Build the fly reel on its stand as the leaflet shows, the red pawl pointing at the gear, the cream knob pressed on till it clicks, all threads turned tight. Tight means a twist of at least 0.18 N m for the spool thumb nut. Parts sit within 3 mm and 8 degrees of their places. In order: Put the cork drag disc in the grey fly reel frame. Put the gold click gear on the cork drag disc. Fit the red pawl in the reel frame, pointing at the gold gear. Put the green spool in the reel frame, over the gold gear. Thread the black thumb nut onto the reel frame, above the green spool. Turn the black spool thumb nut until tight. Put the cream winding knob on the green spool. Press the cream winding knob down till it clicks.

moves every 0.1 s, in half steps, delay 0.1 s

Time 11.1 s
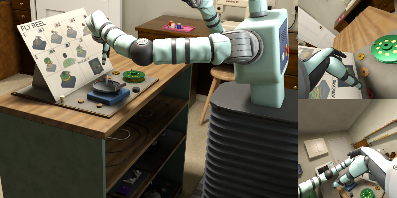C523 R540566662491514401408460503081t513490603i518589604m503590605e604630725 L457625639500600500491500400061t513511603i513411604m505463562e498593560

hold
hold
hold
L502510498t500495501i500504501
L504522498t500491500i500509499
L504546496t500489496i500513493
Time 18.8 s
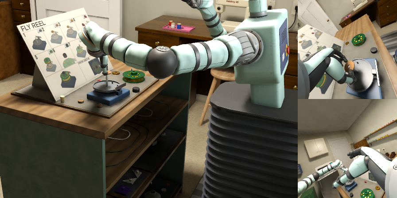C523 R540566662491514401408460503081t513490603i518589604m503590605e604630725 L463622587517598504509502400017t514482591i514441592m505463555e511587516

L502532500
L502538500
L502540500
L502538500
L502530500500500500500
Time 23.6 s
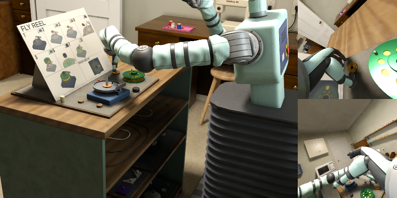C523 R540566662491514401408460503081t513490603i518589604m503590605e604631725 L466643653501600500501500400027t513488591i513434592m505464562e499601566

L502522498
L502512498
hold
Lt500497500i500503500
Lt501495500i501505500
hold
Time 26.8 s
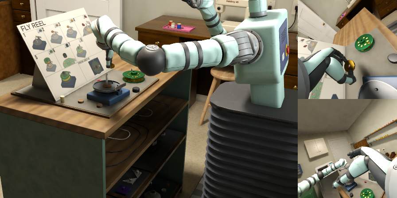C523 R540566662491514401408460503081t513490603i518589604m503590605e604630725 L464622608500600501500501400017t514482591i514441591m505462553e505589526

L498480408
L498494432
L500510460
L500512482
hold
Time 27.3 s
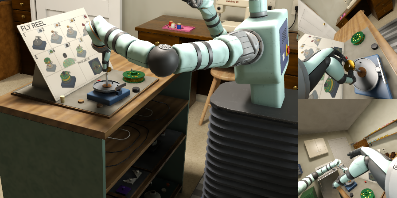C523 R540566662491514401408460503081t513490603i518589604m503590605e604630725 L463619587500600501500501400017t514482591i514441591m505462553e512585514

hold
hold
L504502500494500496500
L502504500488500492500
L500504502486500490500
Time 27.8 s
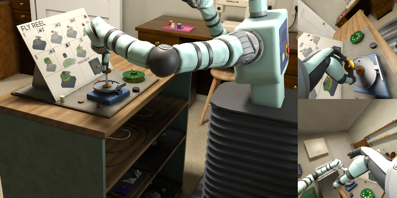C523 R540566662491514401408460503081t513490603i518589604m503590605e604630725 L463620587501600499500499400017t514482591i514441591m505462553e512585514

L502504504488500490500
L502508502
L502514500
L504518498
L504522500
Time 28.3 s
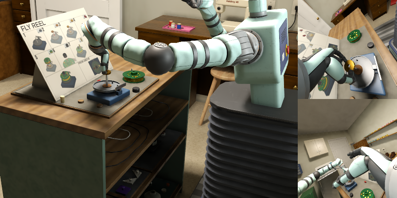C523 R540566662491514401408460503081t513490603i518589604m503590605e604630725 L463622587508599491500491400017t514482591i514441591m505462553e509586518

L502528500
L502534500
L502536500
L502536500
L502526500
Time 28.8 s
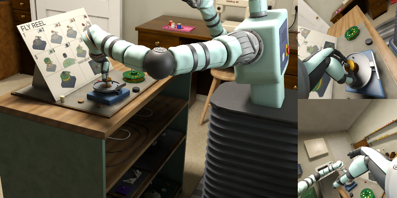C523 R540566662491514401408460503081t513490603i518589604m503590605e604630725 L463630587508599491499491400017t514482591i514441591m505462553e510589518

L504518500
hold
L502506500
hold
hold
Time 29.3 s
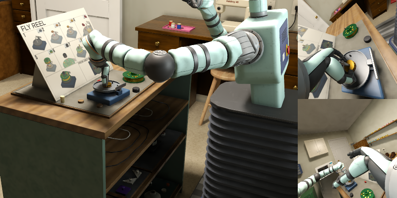C523 R540566662491514401408460503081t513490603i518589604m503590605e604630725 L463633587508599491500491400017t514482590i514441592m505462553e510591518

Lt500498499i501504499
Lt500499500i500502500
Lt500501500i500499500
Lt500502500i500499500
Lt500503500i500498499
Lt499503501i499498500
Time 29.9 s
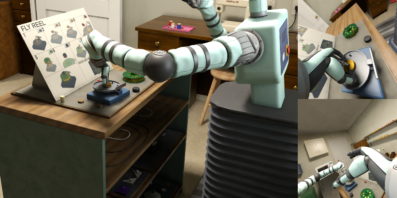C523 R540566662491514401408460503081t513490603i518589604m503590605e604630725 L463634587508599491500491400019t514483590i514440592m505462553e510591518

Lt499506501i499494500m500500501
Lt499505500m500501505
Lt500502500m500500505
Lm500500505
Lm500500505
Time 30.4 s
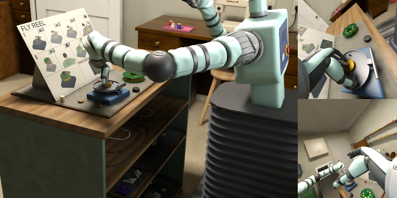C523 R540566662491514401408460503081t513490603i518589604m503590605e604630725 L463634587508599491500491400028t513489591i513434592m505463557e510591518

L502500500
L502496500
L504478500m500500501
L504458500
L502444500
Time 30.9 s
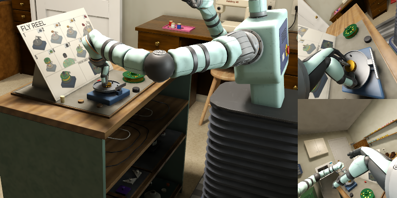C523 R540566662491514401408460503081t513490603i518589604m503590605e604630725 L463632587508599491500491400027t513488591i513433592m505463562e510590518

L502444500
L504466500
L502490500
L502500500
hold
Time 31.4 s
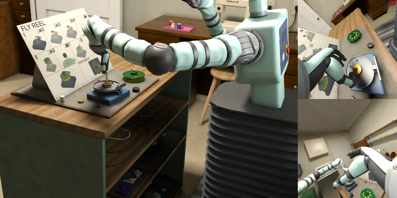C523 R540566662491514401408460503081t513490603i518589604m503590605e604630725 L463621587508599491500491400027t513488591i513433592m505463562e509586518

hold
Lt500501503i500497504m500500504
Lt501507510i502490511m499496519
Lt501515513i504483512m499477537
L502500500t502519508i505484507m500456536
Lt500515503i505489502m501454522
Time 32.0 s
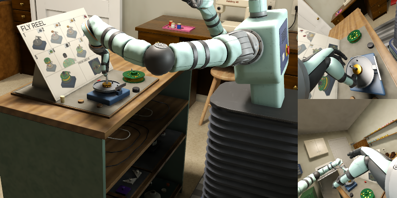C523 R540566662491514401408460503081t513490603i518589604m503590605e604630725 L463621587508599491500491400043t514496601i514422603m504459584e509586518

Lt498508500i504495500m501470505
Lm501485500
hold
hold
L500486512502504500500t500494501i500503501m500504500
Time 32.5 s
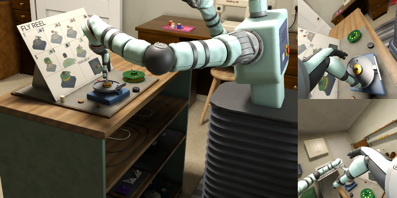C523 R540566662491514401408460503081t513490603i518589604m503590605e604630725 L463621587508599491500491400081t513510603i520410604m505411605e509586518

L494474528504510502500t500488501i500508501m500510500
L486500554504516504500t500485501i500511501m500512500e472504552
L480532576506520504500t500488500i500512500m500512500
L478546586508520504500t500489500i500511500m500512500
L476550588506518506500t500488500i500511500m500512500
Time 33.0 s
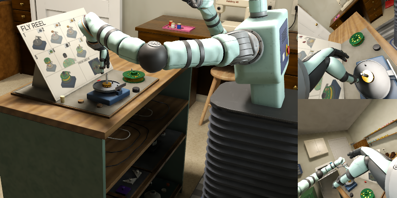C523 R540566662491514401408460503081t513490603i518589604m503590605e604630725 L459621598505600494488494401060t513495605i520423605m505423605e504588529

L476550588506518506500t500487500i500512500m500512500
L478550586508518506500t500490500i500512500m500511500
L484546570506514506500t500497500i500505500m500505500
L490540550504512504500i500503500m500502500
L496524524t501491498i499505499m500505499
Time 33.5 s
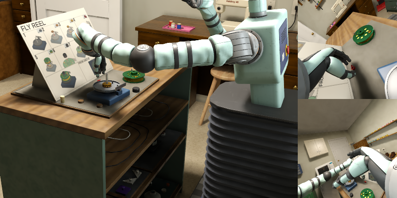C523 R540566662491514401408460503081t513490603i518589604m503590605e604630725 L452634621501600499472499404028t513481605i520439606m505440605e499597553

L500508506t500498500i500503500m500502500
Lt500492498i500505499m500504499
Lt499503500i501500500m500499500
L502504498i500499500
L502514498502500502500
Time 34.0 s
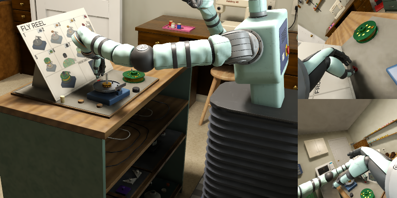C523 R540566662491514401408460503081t513490603i518589604m503590605e604630725 L452637624500600500470500405019t513475604i520444605m505444605e498598558

L502526498
L502526498
L502520500
L502512500
hold
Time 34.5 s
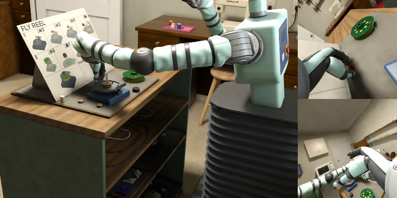C523 R540566662491514401408460503081t513490603i518589604m503590605e604630725 L451642624500600500469500405024t512479604i520442605m505442605e499601558

hold
Lt500498500i500502500m500502500
Lt500496500i500504500m500504500
Li500504500m500504500
Lt500497500i500504500m500504500
Lt500497500i500504500m500504500
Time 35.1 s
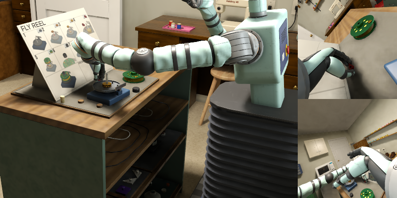C523 R540566662491514401408460503081t513490603i518589604m503590605e604630725 L451643624500600500470500405018t513476604i520446605m505445605e499601558

Li500504500m500504500
Lt500497500i500505500m500504500
Lt500502500i500505500m500505500
Li500499500m500505500
Lm500505500
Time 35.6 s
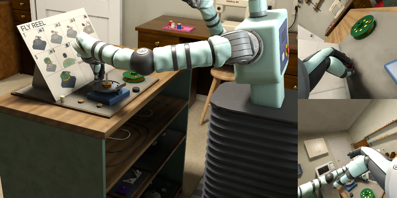C523 R540566662491514401408460503081t513490603i518589604m503590605e604630725 L451643624500600500470500405011t513475604i520451606m505451605e499601558

Lm500506500
Lt500498500i500502500m500501500
Lt501493499i499505499m500501498
Lt500495499
Lm500501499
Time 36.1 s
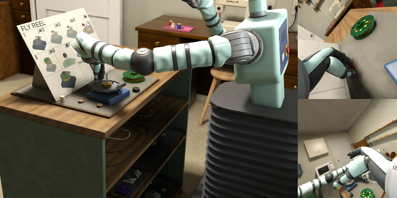C523 R540566662491514401408460503081t513490603i518589604m503590605e604630725 L451643624500600500470500405010t513475604i520450606m505456605e499601558

Lt500496499i499504499
Lt500495499i499505499m500501500
hold
Lt501494499m500501500
L504500498500498500500i499505498
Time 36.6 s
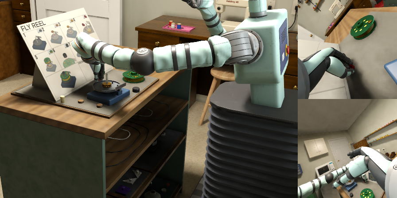C523 R540566662491514401408460503081t513490603i518589604m503590605e604630725 L451643624500600500470500405007t512474604i520451606m505457604e499601558

L504492498500492500500
L504484498500482500500
L508482494500464500500
L514486492500444500500
L520494488502436500500t500494498i499506498
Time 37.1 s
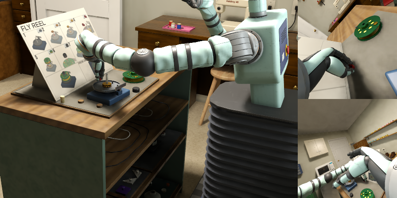C523 R540566662491514401408460503081t513490603i518589604m503590605e604630725 L452640624500600500485500401006t513473604i520451606m505457604e499600551

L524500486502436500500t500493498i499507498m500501500e510474434
L526502486502436500500t500492498
L526502486502434498500
L526504486502434498500t501492498i498508498m500502500
L526504486500436498500i498508497
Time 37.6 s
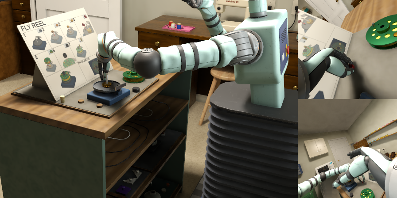C523 R540566662491514401408460503081t513490603i518589604m503590605e604631725 L458639620499600501545501411005t512472604i521451606m505458604e502594534

L528502486500434498500
L526504486500434500500
L520508488500436500500
L514512492500444498500
L508514496500466500500
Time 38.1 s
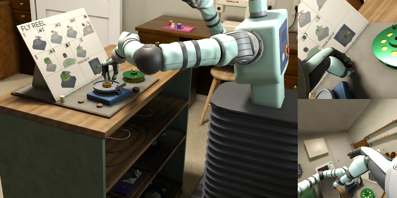C523 R540566662491514401408460503081t513490603i518589604m503590605e604630725 L464640616499600500588501452004t513472604i521452606m505459604e502590532

L504514498500488500500m500499500
L502510500
L502504500
hold
hold
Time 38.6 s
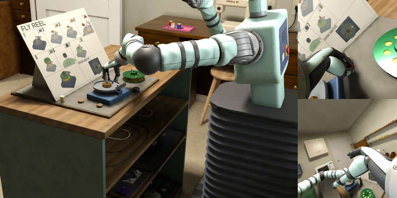C523 R540566662491514401408460503081t513490603i518589604m503590605e604630725 L465643616500600500594500466004t513472604i521452606m505459604e502591535

Lt500494498i498506498
Lt500498499i499502499
Lt500501500i500499500
Lt500501500i500499500m500498500
Lt500502500i500499500m500497500
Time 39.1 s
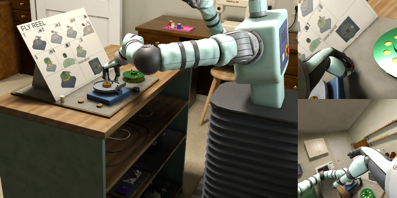C523 R540566662491514401408460503081t513490603i518589604m503590605e604630725 L465643616500600500594500466005t513472604i521450606m505459604e502591535

Lt500503500i500498500m500496500
Lt500506500i500494499m500491501
Lt500507500i500491499m500482501
Lt500504501i499493499m500481502
Lt500501501i499497500m500491501
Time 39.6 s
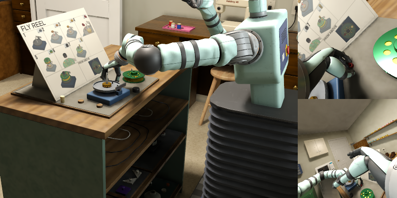C523 R540566662491514401408460503081t513490603i518589604m503590605e604630725 L465643616500600500594500466022t513479604i521442605m505446604e502591535

Li499501500m500499500
Lt500499500m500503500
hold
hold
hold
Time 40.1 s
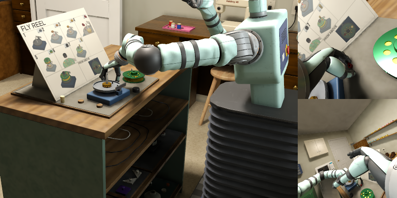C523 R540566662491514401408460503081t513490603i518589604m503590605e604630725 L465643616500600500594500466024t513479605i520442605m505442605e502591535

hold
L502498500i500501500
L502488500500510500500
L502478498500522500500
L502480498500540500500
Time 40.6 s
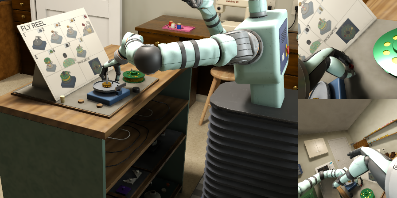C523 R540566662491514401408460503081t513490603i518589604m503590605e604630725 L465641616500600500592500461024t513479605i520443605m505442605e502591534

L502486498500558502500
L502490498500566502500
L502492498500566500500
L504492500500566500500
L506496502500568500500
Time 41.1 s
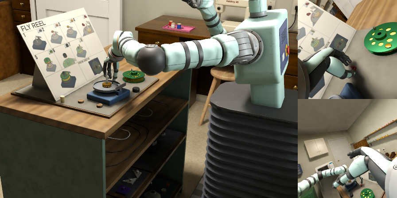C523 R540566662491514401408460503081t513490603i518589604m503590605e604630725 L465637616500600500558500418024t513479605i520443605m505442605e504589528

L504502502500568500500
L504508500500562500500
L504506500502540502500
hold
L502500498500502500500
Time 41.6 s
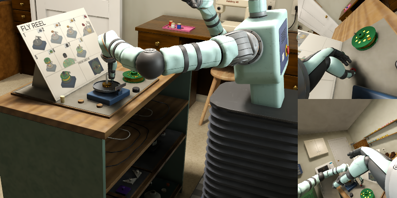C523 R540566662491514401408460503081t513490603i518589604m503590605e604630725 L466637617499600501512501401024t513479605i520443605m505442605e504593530

hold
hold
L502502500
hold
L502502500
L502502500
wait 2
L496504500498512500500
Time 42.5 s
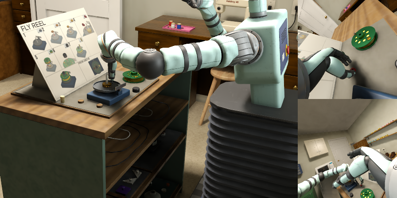C523 R540566662491514401408460503081t513490603i518589604m503590605e604630725 L466637617500600501512501401024t513479605i520443605m505442605e504593530

L490508502498522500500
L492516502498518500500
L498522500
L502522498500502500500
L502518498
